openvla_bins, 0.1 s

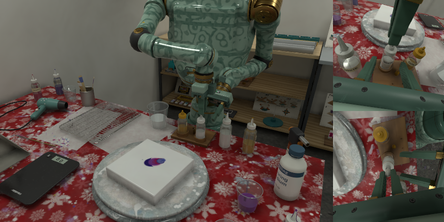R 136 -3 1008, 3 89 46, 48 -42 77, 12. L 163 18 1061, -52 78 -35, -79 -28 55, 54. Base. Camera 623, -2 -88 -47

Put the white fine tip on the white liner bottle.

128 129 129 128 128 128 1 128 128 128 128 128 128 125 128 128 128
